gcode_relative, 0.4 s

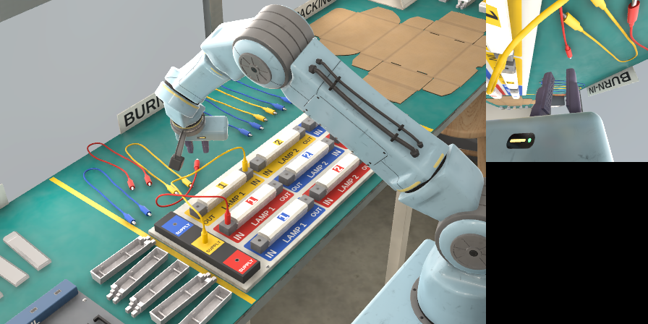R 685 -19 888, 23 -29 -93, 78 62 0, 21. Base. Camera -180 797 1750, 53 -59 -61, -77 -64 -4

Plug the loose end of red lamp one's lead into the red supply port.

G91 G1 X11.9 Y-3.6 Z-38.5 A-4.0 B-3.3 C2.8 S20.6
